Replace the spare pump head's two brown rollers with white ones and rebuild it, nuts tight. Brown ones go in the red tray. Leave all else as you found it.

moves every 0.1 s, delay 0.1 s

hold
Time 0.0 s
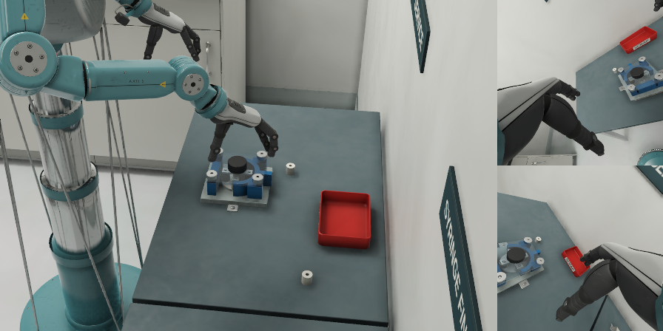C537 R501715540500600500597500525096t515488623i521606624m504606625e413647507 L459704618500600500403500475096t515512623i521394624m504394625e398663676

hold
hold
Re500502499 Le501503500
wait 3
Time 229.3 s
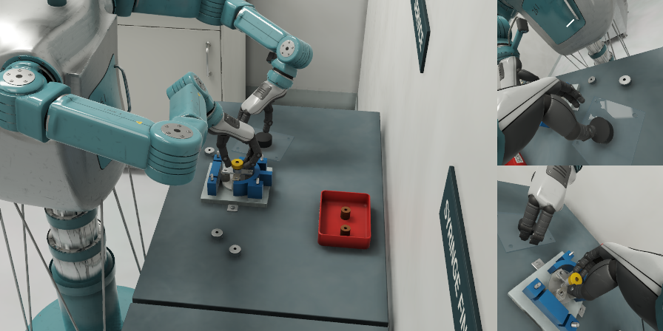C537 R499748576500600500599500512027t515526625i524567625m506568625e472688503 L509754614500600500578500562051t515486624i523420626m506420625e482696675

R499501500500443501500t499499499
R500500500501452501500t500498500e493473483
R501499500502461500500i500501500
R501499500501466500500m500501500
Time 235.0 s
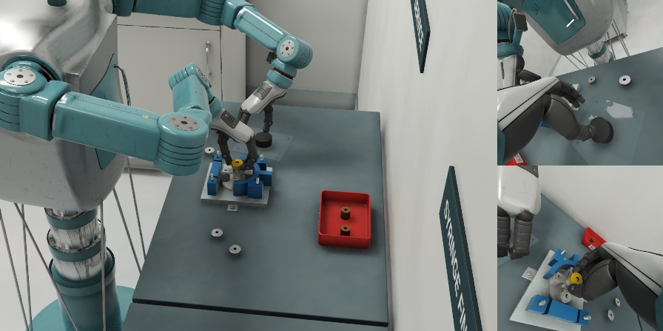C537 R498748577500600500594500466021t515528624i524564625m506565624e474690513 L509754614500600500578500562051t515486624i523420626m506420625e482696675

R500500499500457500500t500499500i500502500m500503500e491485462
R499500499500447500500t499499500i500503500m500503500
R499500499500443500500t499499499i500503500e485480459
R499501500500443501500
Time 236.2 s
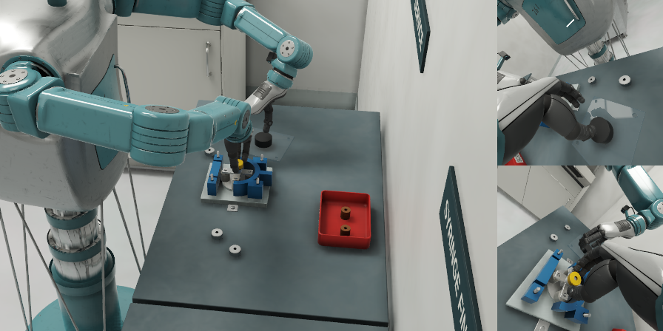C537 R499748576500600499521501598030t515524624i524569625m507569625e468674492 L509754614500600500578500562051t515486624i523420626m506420625e482696675

R500501500500458500500
R500501500500449500500
R500499501500444500500
R500500501500443499500
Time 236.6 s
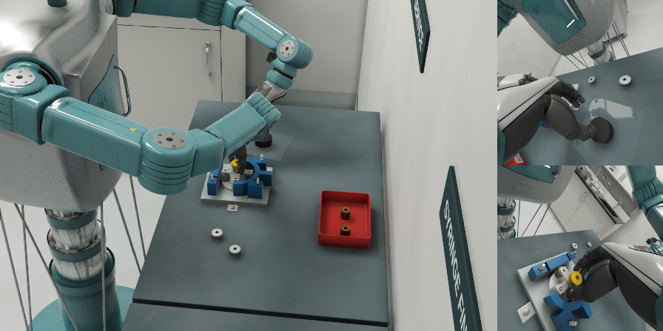C537 R499749576500600500463500593030t515524624i524569625m507569625e470688499 L509754614500600500578500562051t515486624i523420626m506420625e482696675

R500500501500442499500
R500501500499445500500e509494558
R500500500499453499500
R501500500499464499500
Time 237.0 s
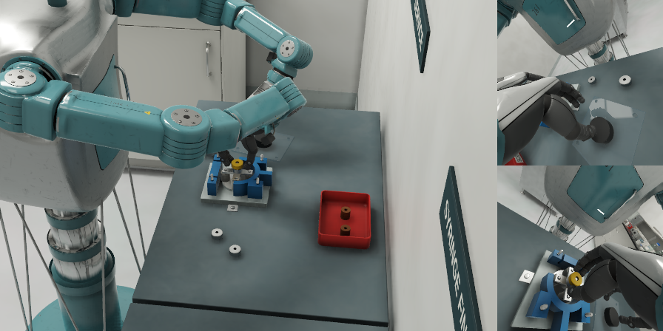C537 R498748577499600501407499536030t515524624i524569625m507569625e475690522 L509754614500600500578500562051t515486624i523420626m506420625e482696675

R501500499498480499500
hold
hold
hold
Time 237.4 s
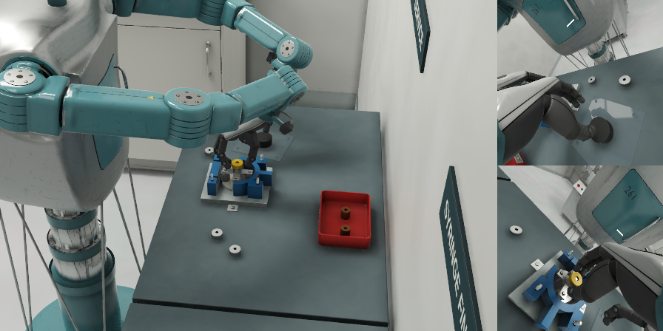C537 R499748577500600500400500503030t515524624i524569625m507569625e475688532 L509754614500600500579500562051t515486624i523420626m506420625e482696675

Ri500499500m500499500
R500501500500501500500t500506500i500493500m500493500
R500501500500503500500t500511500i500489500m500489500
R500500500500506500500t501503499i499499499m500498499
R501500500500517499500t501507497i499499498m499498497
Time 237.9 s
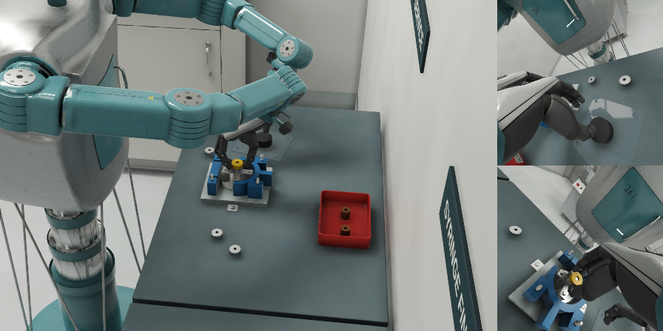C537 R499748577500600500400500505022t515528624i525565626m507566626e475689531 L509754614500600500578500562051t515486624i523420626m506420625e482696675

R501501500500530499500t502514495i498496497m499495496e499501470
R500500499501543500500i499494498m499494497
R500499499501552500500i499492499m500493498
R500499500501556500500t501512497e487501443
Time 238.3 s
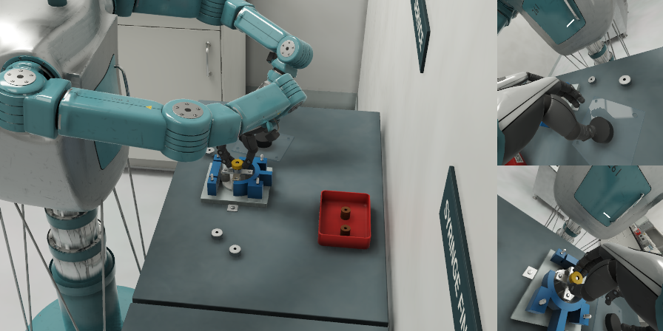C537 R499749576501600499410501544020t515530623i524566625m506566624e475689519 L509754614500600500578500562051t515486624i523420626m506420625e482696675

R500499500501556500500i499492498
R500499500501554500500t501513497e484491454
R500500500501551500500e487481464
R501500500501544500500
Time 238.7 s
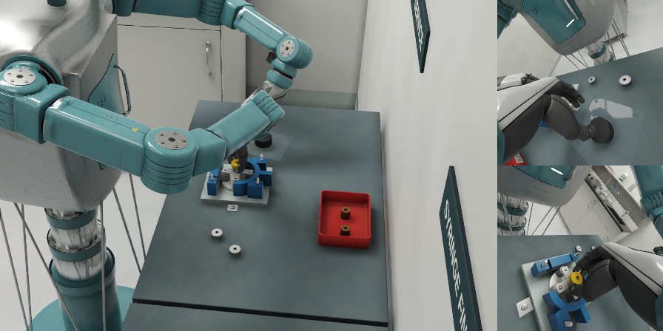C537 R498749576501600499470501595020t515530624i524565625m506565625e469688497 L509754614500600500578500562051t515486624i523420626m506420625e482696675

R501499500501537500500
R500499500501533500500e498475494
R500500500501532501500
R500500501500533501500
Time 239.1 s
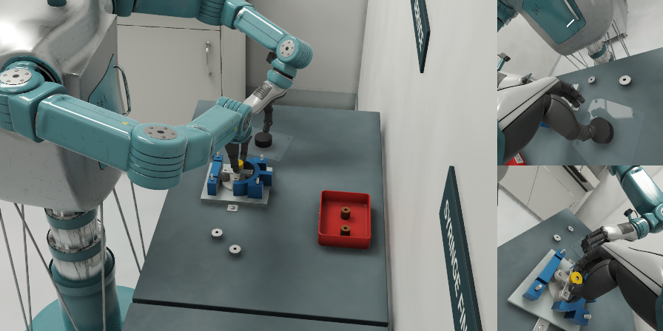C537 R498749576501600499527500596020t514530624i524565625m506565625e467678490 L509754614500600500578500562051t515486624i523420626m506420625e482696675

R500500501500534501500
R500500501500535500500e501514502
R501500500500542500500
R501500500500551500500e510520522
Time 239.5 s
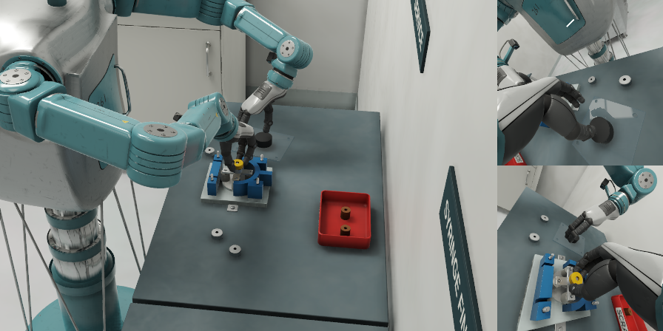C537 R498749576500600499568501573020t514530624i524564625m506565625e467680490 L509754614500600500578500562051t515486624i523420626m506420625e482696675

R501500500501556499500t503514496
R501500501500557499500e515519542
R501499500500551500500
R501499500500542500500
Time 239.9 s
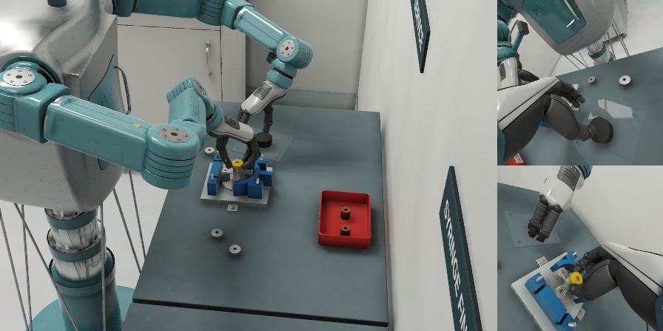C537 R498749577500600500600500504020t514530624i524564625m506565625e471689503 L509754614500600500578500562051t515486624i523420626m506420625e482696675

R501500500499526500500
hold
R501499500500502500500
hold
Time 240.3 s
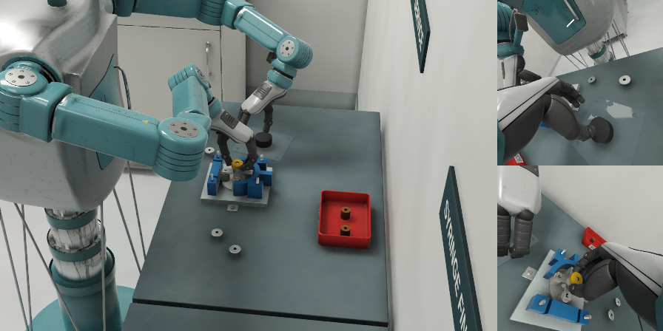C537 R498749577500600500594500465020t514530624i524564625m506565625e473693513 L509754614500600500578500562051t515486624i523420626m506420625e482696675

hold
Rt502509498i499496499m500497499
R501500500499496500500t500501500i500499500m500499500
R501500500500484500500t500499500i500501500m500501500e499490487
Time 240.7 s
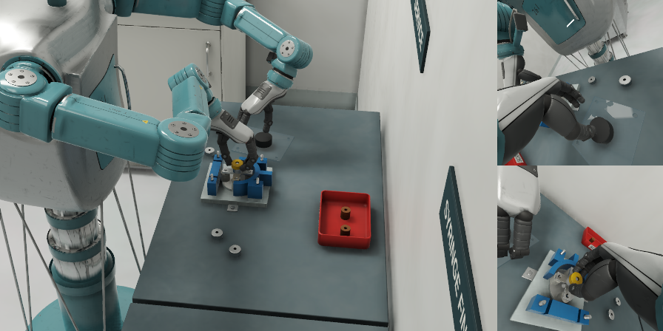C537 R498749577500600500594500465021t514529624i524564625m506565625e473693513 L509754614500600500578500562051t515486624i523420626m506420625e482696675

R501500499500471500500t500499500i500502500m500502500
R501500499500457500500t500499500i500503500m500503500
R500500499500447500500t500499500e487482458
R499500499500443500500t500500499i500501500
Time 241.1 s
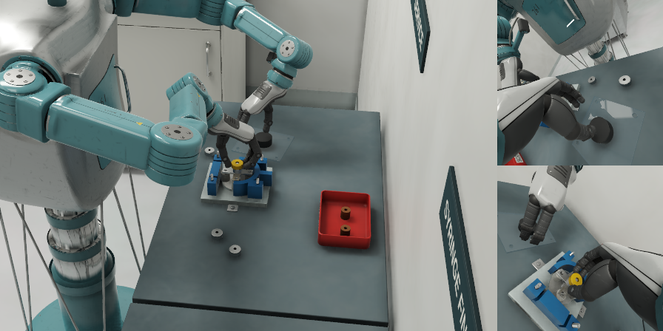C537 R499749577500600500599500513026t514526624i524567625m506567625e471689503 L509754614500600500578500562051t515486624i523420626m506420625e482696675

R499500499500444501500
R500500500500452501500t500499500e493475484
R501500500501461500500i500501500e498470495
R500500500501466500500m500501500
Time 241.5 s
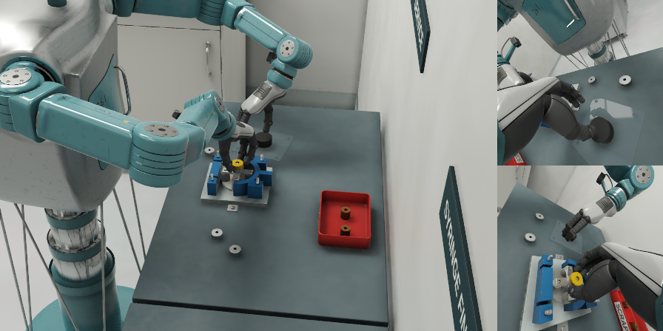C537 R498749576500600499564501577028t514525624i524567625m506568625e467679491 L509754614500600500578500562051t515486624i523420626m506420625e482696675

R501500500501469500500t501499500
R502500500500470500500i500501500e502499503
R502500500500471500500e500522499
R500500500500470500500e499536499
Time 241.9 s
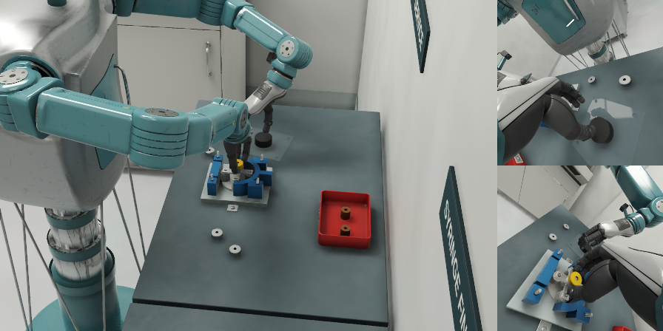C537 R499749576500600499524501597030t515524624i524569625m506569625e468672492 L509754614500600500579500562051t515486624i523420626m506420625e482696675

R499500499500464500500e502539508
R499500499500454500500
R500500501500446500500
R500500501500443500500
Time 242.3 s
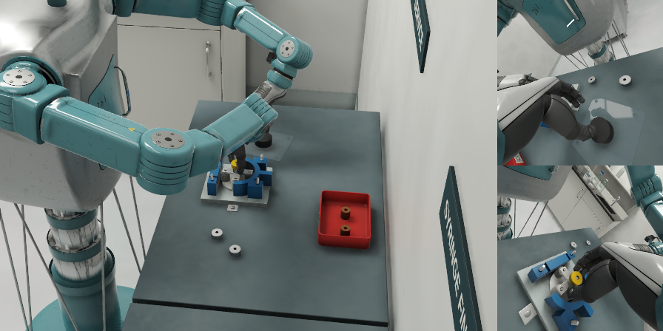C537 R499749576500600500467500594030t515524624i524569625m506569625e469687496 L509754614500600500578500562051t515486624i523420626m506420625e482696675

R500500501500443500500e516502556
R500500501500443499500
R500500500499447499500
R501500500498455499500
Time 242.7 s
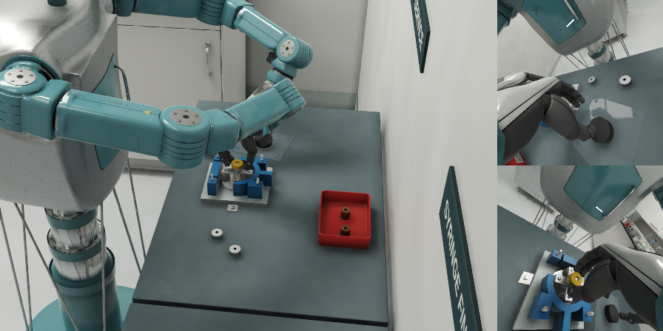C537 R498749577499600502408499539030t515524624i524569625m506569625e475690518 L509754614500600500579500562051t515486624i523420626m506420625e482696675

R501500500499469499500e502493532
R501500500499485499500
hold
hold
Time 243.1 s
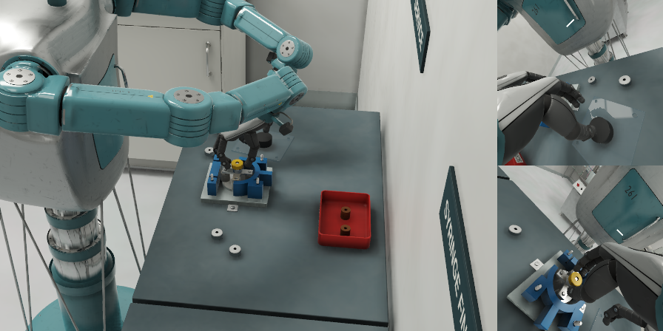C537 R498748577499600501400499503030t515524624i524569625m506569625e475688531 L509754614500600500579500562051t515486624i523420626m506420625e482696675

hold
Rt500502500i499499500m500498500
R500501499500501499500t500508500i499493500m500492500
R500501499500503499500t500504500i500496500m500497500
R500500500500506500500t501504499i500499500m500499499
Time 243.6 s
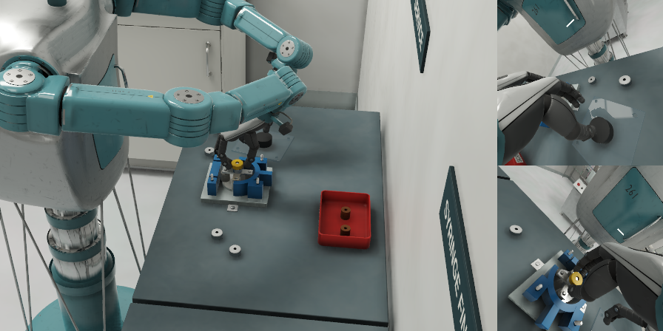C537 R499749577500600500400500504023t515528624i524566625m506566626e475688531 L509754614500600500578500562051t515486624i523420626m506420625e482696675

R501500500500517500500t501509498i499498499m500497498
R501500500500530500500t502515496i499494498m500493497
R500500499500542500500t502513496e496503457
R499500499500551500500t502514496i499492498m499491497
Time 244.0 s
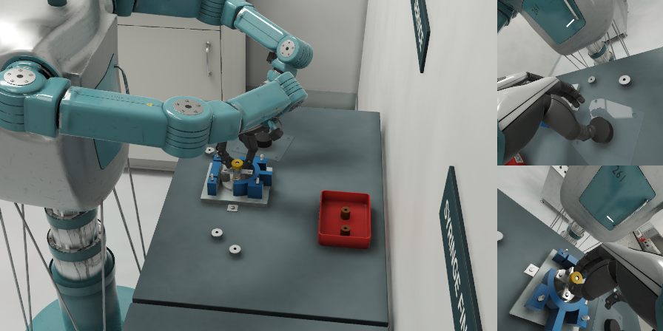C537 R499749577501600500407501536021t515530624i524566625m507566625e475689524 L509754614500600500578500562051t515486624i523420626m506420625e482696675

R500500500501556500500e488500443
R500500500501557500500
R500499500501554500500m500493498
R500499500501551500500e487480465
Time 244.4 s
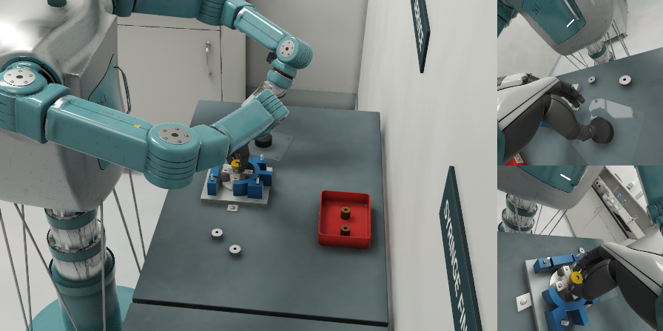C537 R499749576501600499461501592020t515530624i524566625m506565624e471689502 L509754614500600500578500562051t515486624i523420626m506420625e482696675

R500500500501544500500
R500500500501537500500e495473487
R500500501501532501500e499473496
R500500501501531501500
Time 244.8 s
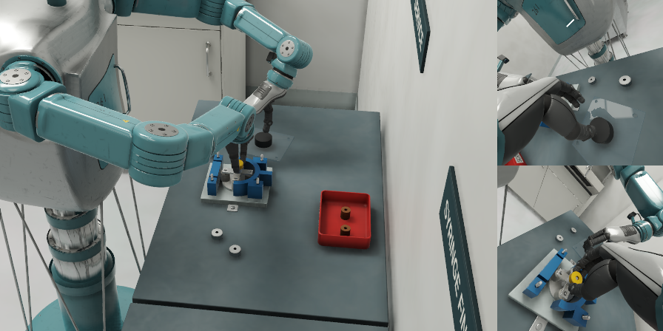C537 R498749576501600499521501598020t515530624i524566625m506565625e467679491 L509754614500600500578500562051t515486624i523420626m506420625e482696675

R500500501501532501500
R500500501500533500500
R500500501500534500500
R501500501500540500500e503521506
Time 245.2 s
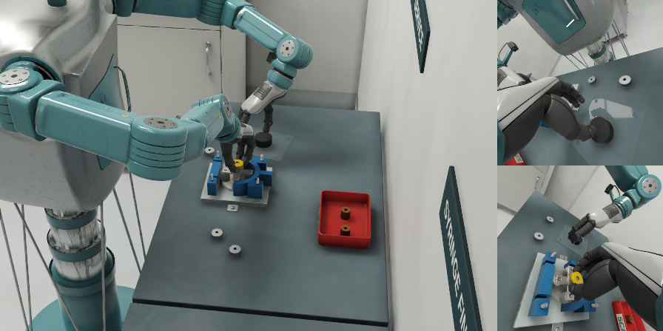C537 R498749576500600499562501578020t514530624i524565625m506565625e467676490 L509754614500600500579500562051t515486624i523420626m506420625e482696675

R501500501500549500500e509520519
R501500501500555499500
R501500501500558499500e515520541
R501499500500553500500
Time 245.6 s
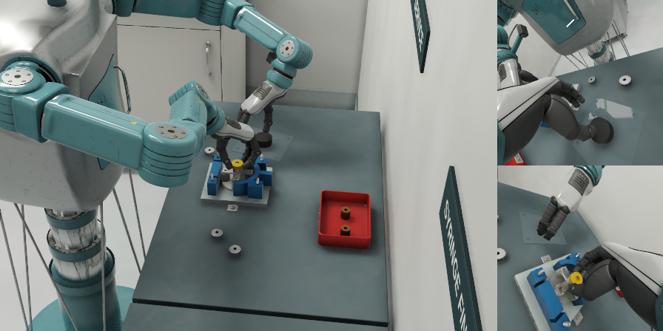C537 R498749576500600500598500519020t514530624i524565625m506565625e470685497 L509754614500600500578500562051t515486624i523420626m506420625e482696675

R502500500500544500500
R501500500499529500500
R501499500499514500500
hold
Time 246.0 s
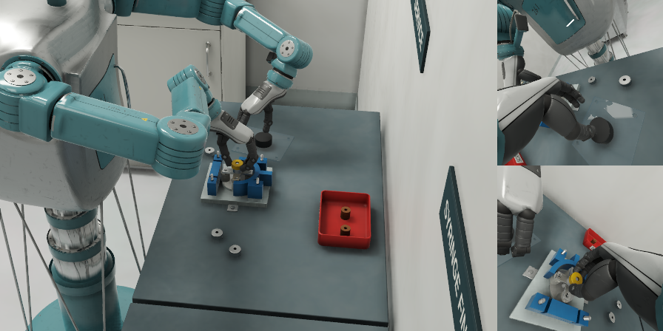C537 R498749577500600501594500466020t514529624i524564625m506564625e473691512 L509754614500600500578500562051t515486624i523420626m506420625e482696675

hold
Rt503511497i499496499m500496498
R501500499499497500500t501503500i500499500m500499500e501495498
R501500499499485500500t500499500i500501500m500501500e499491488
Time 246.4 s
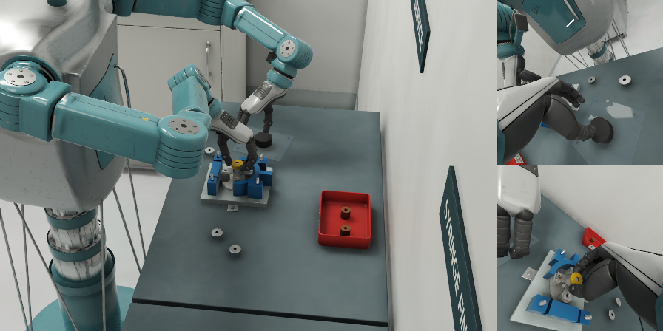C537 R498749577501600500594500465021t514529624i524564625m506565625e473692513 L509754614500600500578500562051t515486624i523420626m506420625e482696675

R501500499499470500500t500499500i500501500m500501500
R501500500500457501500t500499500i500502500m500502500
R500501499500448501500t500499500i500503500m500503500e487482457
R500500499500443500500i500501500
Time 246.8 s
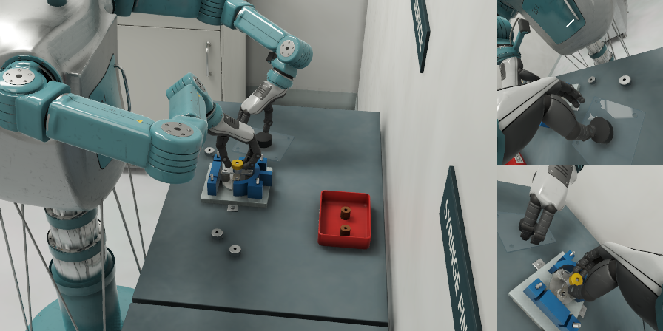C537 R498749577500600500599500512025t514526624i524566625m506566625e472688504 L509754614500600500578500562051t515486624i523420626m506420625e482696675

R499500498500444500500t499499499
R500500499500453500500t500499499e492477482
R501500500500462500500t500499500i500501500e499469497
R501500500500467501500t501499500
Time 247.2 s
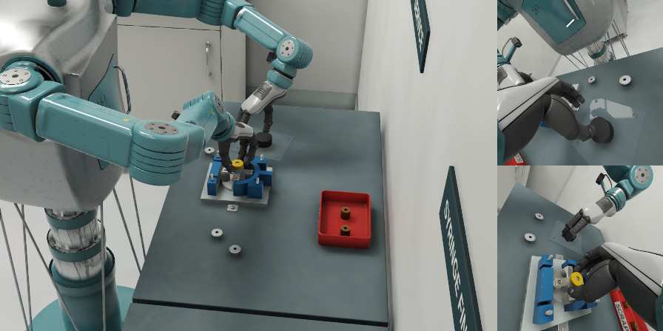C537 R498749576501600499565500576028t514525624i524567625m506568625e467679491 L509754614500600500578500562051t515486624i523420626m506420625e482696675

R501499499500469501500i500502500m500501500
R502499499501471500500t501500500e501499502
R502500500501472499500e500524497
R500500501500472500500e499538497
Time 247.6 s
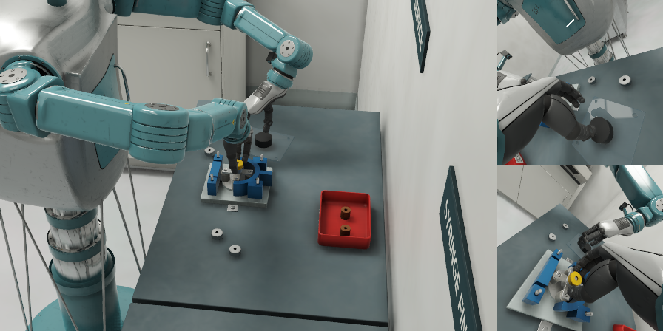C537 R499749576500600500526500597030t515524624i524569625m506569625e468670493 L509754614500600500578500562051t515486624i523420626m506420625e482696675

R500500500499468500500e500543504
R500500499499458500500
R499501500500449500500
R500500501501444500500
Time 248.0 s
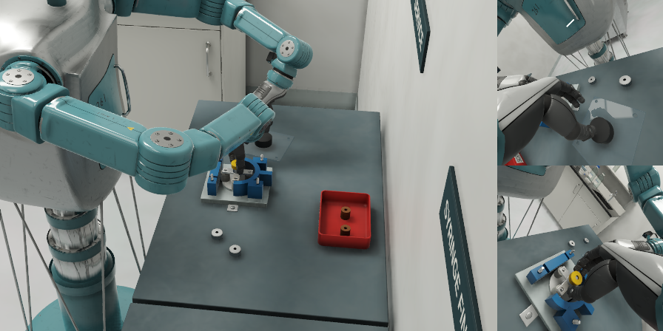C537 R499749576500600499473501596030t515524624i524569625m506569625e469686495 L509754614500600500578500562051t515486624i523420626m506420625e482696675

R500501501500442500500
R500500501499442499500
R500500500499445499500e511494558
R500500500499453499500
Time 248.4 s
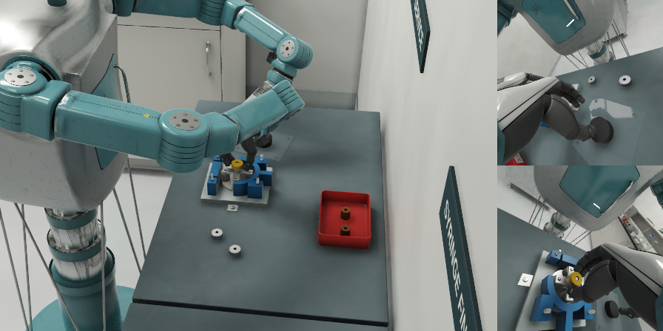C537 R499749577500600501410499545030t515524624i524569625m506569625e474690516 L509754614500600500579500562051t515486624i523420626m506420625e482696675

R501500500499464499500
R501500499498480499500
hold
hold
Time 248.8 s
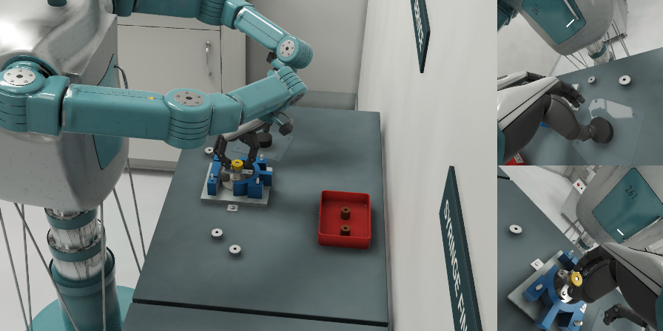C537 R499749577500600500400500503030t515524624i524569625m506569625e475689531 L509754614500600500579500562051t515486624i523420626m506420625e482696675

hold
R500501500500502500500t500506500i500495500m500494500
R500501500500503500500t500511500i500489500m500489500
R500500500500506500500t501503500i500499500m500499500
R500500500500517500500t501507498i499499499m500498498
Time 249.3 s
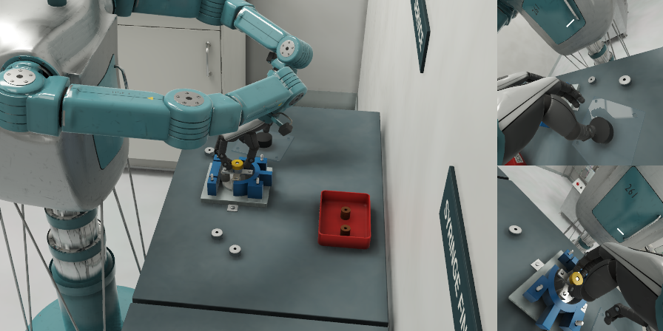C537 R499749576500600500400500505022t515528624i524565625m506565626e475689531 L509754614500600500578500562051t515486624i523420626m506420625e482696675

R501501500500530500500t502514496i498496498m500495497e499501471
R501500499500542500500t502515495i499494498m500494497
R500499499500551499500t502515496i499492498m500492497
R500500499501556500500i499491498e487501441
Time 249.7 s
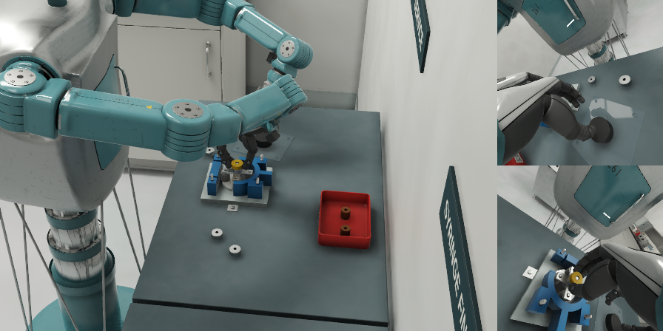C537 R499749576500600499410501544021t515530624i524566625m506566625e475689520 L509754614500600500578500562051t515486624i523420626m506420625e482696675

R500499500501557500500
R500499500501554500500
R500499500501551499500e486481463
R500499500501545500500
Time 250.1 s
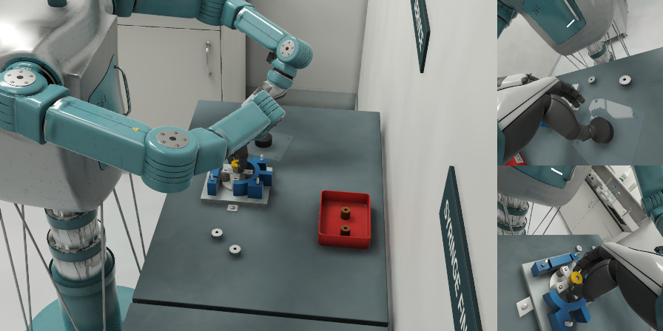C537 R499749576500600499469501595021t515530624i524566625m506565625e469689497 L509754614500600500578500562051t515486624i523420626m506420625e482696675

R500499500501537500500
R500499500501533500500e498474494
R500499500501532500500
R499500501501533501500
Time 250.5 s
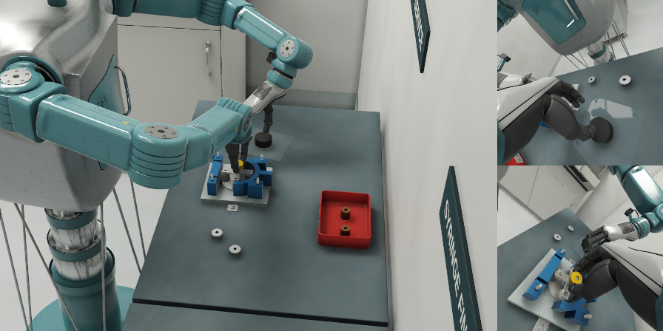C537 R499749576501600499527501596021t515530624i524565625m506565625e467678490 L509754614500600500578500562051t515486624i523420626m506420625e482696675

R499500501500534501500
R500500501500535500500
R500500501500542500500e504520509
R501499500500551500500
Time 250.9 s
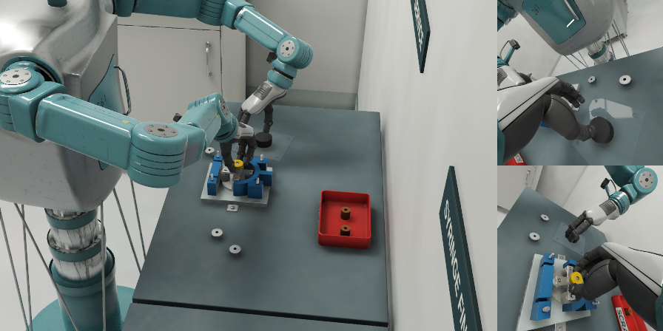C537 R498749576500600499568501573021t514530624i524565625m506565625e467680490 L509754614500600500578500562051t515486624i523420626m506420625e482696675

R501499501500557500500e514520534
R501500501500558499500
R501500500500551499500t504516495i499493498m500493498e513515543
R501499499499542500500
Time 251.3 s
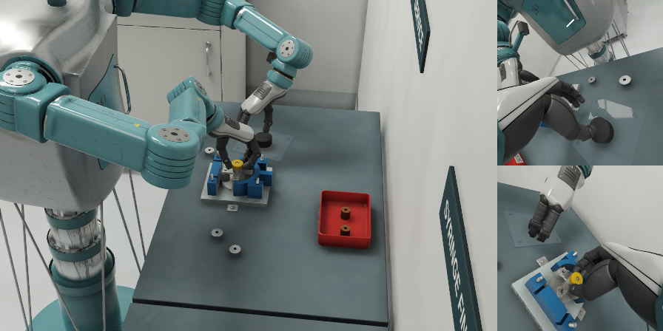C537 R498749577500600501600500504020t513529624i524564625m506565625e471689503 L509754614500600500579500562051t515486624i523420626m506420625e482696675

R501499499499526500500t507516495i499495498
R501500499499511500500
hold
hold
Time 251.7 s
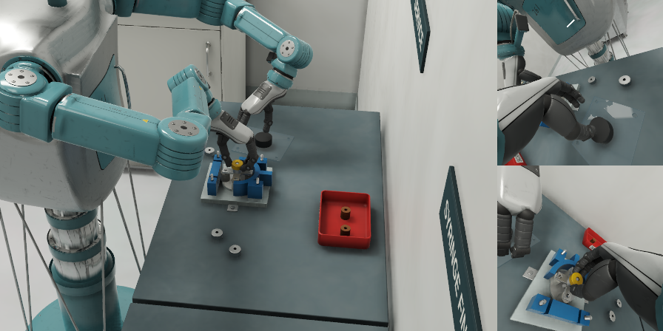C537 R498749577501600501594500465020t511530624i524563624m507565625e473692512 L509754614500600500578500562051t515486624i523420626m506420625e482696675

Rt508514496m499494498 L502500501500495500500
R501499499499498500500t503506499i499498500m500497499 L503499503500487500500
R501499499499486500500t500499500i500501500m500501500 L506499506500476500500
R501500499499471501500t500499500i500501500 L509500508500466500500e486497529
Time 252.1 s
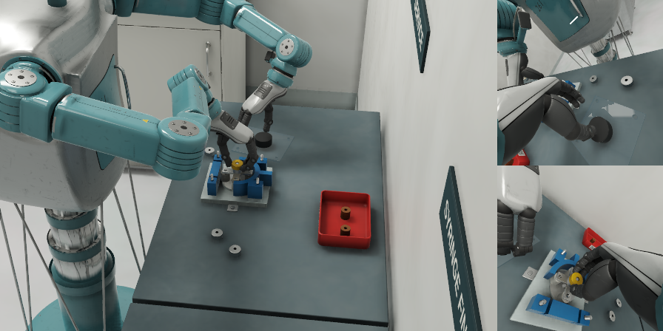C537 R498749577501600500594499467020t511529624i524564625m506565625e473692512 L509753614500600500573500568051t515486624i523420626m506420625e481696678

R501500499499457501500t500499500i500502500m500502500 L510500509500461500500e482497532
R500500499500449500500t500499500i500503500m500503500 L509500509499462500500e482496530
R500500498500451500500 L507501506499471500500
R500500498500460500500t499499499i500501500e489485474 L504501504500482500500
